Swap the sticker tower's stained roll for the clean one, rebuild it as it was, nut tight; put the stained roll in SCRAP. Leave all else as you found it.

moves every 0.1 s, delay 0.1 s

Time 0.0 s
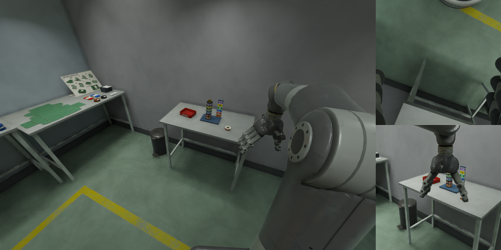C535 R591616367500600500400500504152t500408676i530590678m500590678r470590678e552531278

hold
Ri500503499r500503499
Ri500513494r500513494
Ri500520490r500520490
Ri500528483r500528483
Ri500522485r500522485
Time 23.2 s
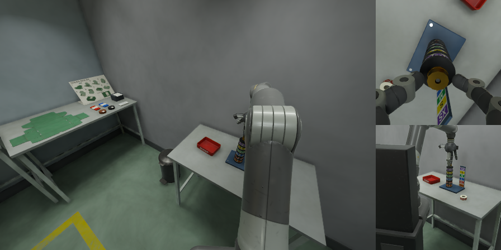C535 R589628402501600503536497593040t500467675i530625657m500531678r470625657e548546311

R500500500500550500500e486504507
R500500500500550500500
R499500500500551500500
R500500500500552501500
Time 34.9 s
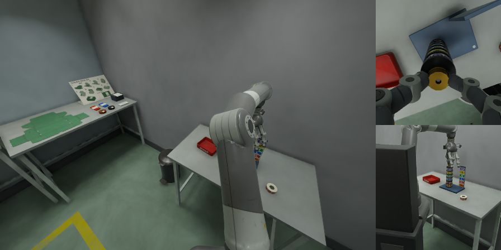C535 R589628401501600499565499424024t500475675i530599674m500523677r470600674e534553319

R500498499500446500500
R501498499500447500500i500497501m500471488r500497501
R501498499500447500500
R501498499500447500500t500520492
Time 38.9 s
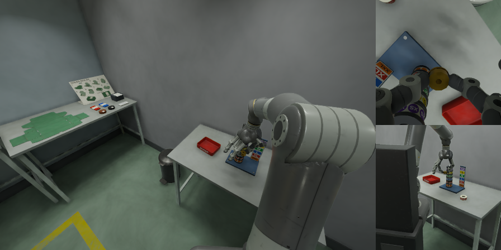C535 R581641379499600500401499483024t500475675i530594676m500523677r470595676e554536292

R496547489500510501500
R497541492500510501500e499505513
R498536494500509500500
R497532495
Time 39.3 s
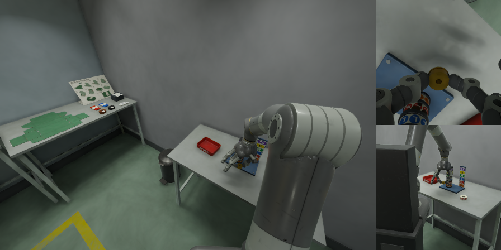C535 R579664374499600500400499501024t500475675i530594676m500523677r470595676e554538298

R499531496
R500526499501500500500
R500520499
R500513499
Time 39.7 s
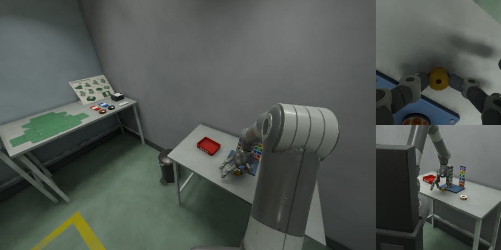C535 R578677373499600500400499504024t500475675i530594676m500523677r470595676e556542303

R500509500t500515494m500479492
Rt500505498m500492498
R500501500500499500500t500499500m500501500
Rt500497500m500501500
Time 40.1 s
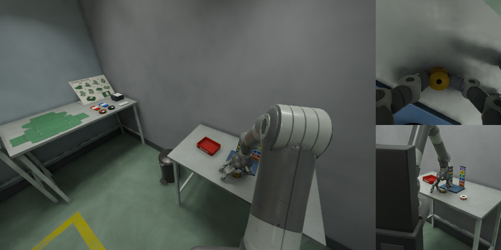C535 R578680373499600500400499503026t500475675i530594676m500524678r470595676e556543305

Rt500496500m500502499
Rt500495500m500503499
Rt500491501i500515492m500507500r500514492
Rt500491501i500517491m500506501r500517491
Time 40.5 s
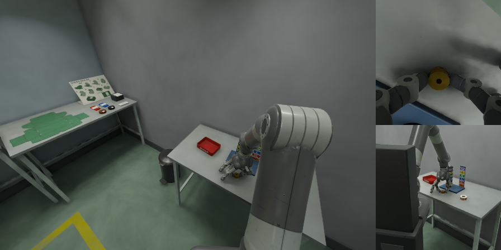C535 R578680373499600500400499503031t500472675i530594676m500527677r470595676e556543305

R500498500t500491501i500517490r500517490
R500491500t500492501i500516489r500515490
R500482500t500498500i500514490r500513490
R501474502t500501500i500510492r500510492
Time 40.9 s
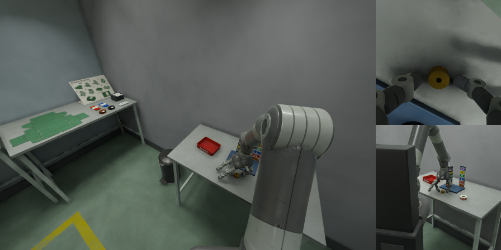C535 R578678372499600500400499503046t500463676i530614666m500532678r470614665e556542303

R501472504500501500500t500497500i500505495m500506500
R502478505500504500500t500489500m500514500
R502483506500508500500
R503478512500512500500t500491500r500501499
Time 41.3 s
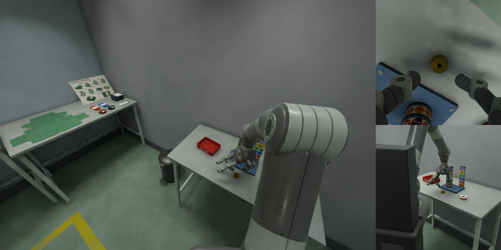C535 R579667374499600501400499505054t500460676i530623658m500538678r470624658e555539299

R504471516499515501500i500501500
R505469518499516501500
R507474518500515500500
R506482516500511500500
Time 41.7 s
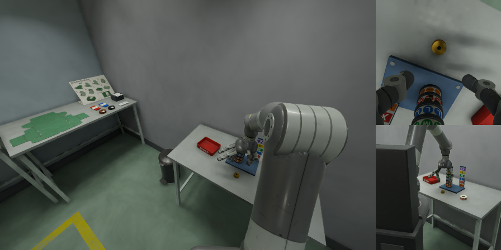C535 R581654381498600501405498530071t500452676i530625656m500546678r470624657e553539299

R505490515500507500500t500505500m500495500
R508496520500504500500
R510499525t500505500m500495500
R512503527t500505500m500495500
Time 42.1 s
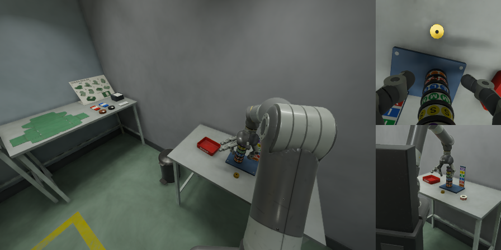C535 R584650390498600501408498539064t500455676i530625657m500542678r470624657e555543305

R511505526t500505500m500495500
R509505522t500505500m500495500
R507504516t500505500m500495500
R504502508t500505500m500495500
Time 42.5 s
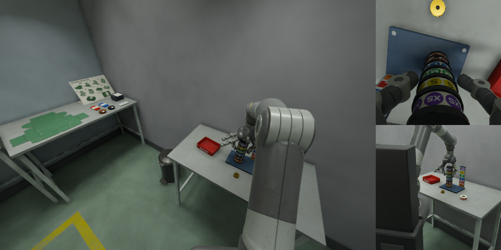C535 R588652399498600500408498539055t500459676i530625657m500538678r470624657e558548312

Rt500500499m500495500
Rt500501499m500498499
Rt500507498i500498502m500490497r500497503
R500498500t500513497i500494505m500483495r500493506
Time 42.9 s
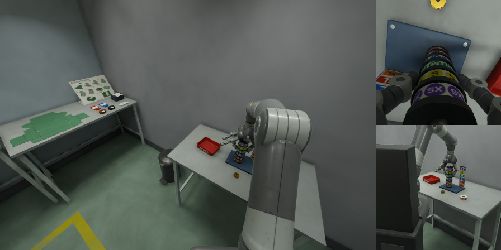C535 R589652402498600501408498539050t500461676i530625657m500534678r470624657e558549314

R500492500t500515497i500491508m500480495r500493506
R500484500i500492507m500480495r500492506
R500476500t500514497i500492506r500492506
R500469500i500492506r500492506
